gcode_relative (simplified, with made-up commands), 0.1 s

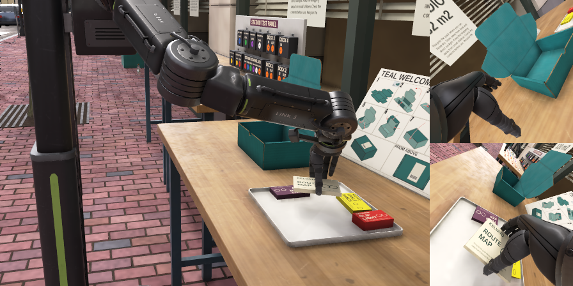R 468 -403 873, 0 0 -100, 34 94 0, 71, tips 13 -5 105, 18 79 105, 3 78 105, -10 78 102, -23 75 92. L 457 218 952, 24 -11 -97, -88 40 -26, 81, tips 13 10 103, 18 -88 105, 3 -90 105, -11 -90 102, -24 -88 86. Base. Camera 22 -1236 1236, 24 93 -29, 97 -24 1

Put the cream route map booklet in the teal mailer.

T1 G91 G1 X1.6 Y6.6 Z2.3 A0.0 B0.1 C-1.5 S55.7
T2 G91 G1 X0.0 Y0.0 Z0.0 A0.0 B0.0 C0.0 S80.4
